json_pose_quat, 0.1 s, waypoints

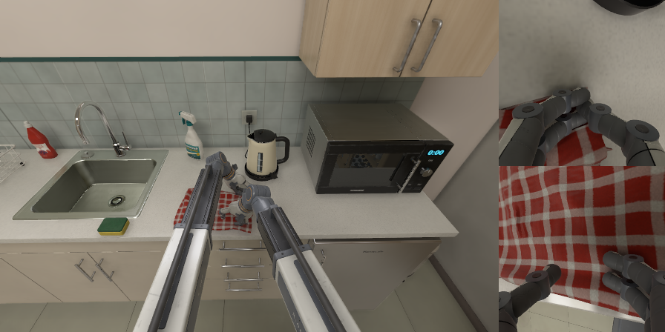R 579 179 33, 20 46 -87, 14 -89 -44, 42, tips 0 -30 145, 12 29 146, -12 29 147. L 749 141 17, 21 -46 -86, 0 -88 47, 0, tips 0 3 143, 12 0 145, -12 1 145. Camera 45 14 763, 76 13 -63, 16 -99 0
{"right": {"position": [0.579, 0.179, 0.033], "rotation": [0.233, -0.965, -0.047, -0.114], "gripper": 0.042, "thumb": [0.000, -0.030, 0.145], "index": [0.012, 0.029, 0.146], "middle": [-0.012, 0.029, 0.147]}, "left": {"position": [0.749, 0.141, 0.017], "rotation": [0.241, 0.965, 0.026, 0.101], "gripper": 0.000, "thumb": [0.000, 0.003, 0.143], "index": [0.012, 0.000, 0.145], "middle": [-0.012, 0.001, 0.145]}}

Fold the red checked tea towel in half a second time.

{"right": {"position": [0.579, 0.179, 0.031], "rotation": [0.234, -0.965, -0.047, -0.114], "middle": [-0.012, 0.031, 0.147]}, "left": {"position": [0.754, 0.140, 0.015], "rotation": [0.241, 0.965, 0.026, 0.102], "thumb": [0.000, -0.013, 0.134], "index": [0.012, 0.013, 0.138], "middle": [-0.012, 0.013, 0.138]}}
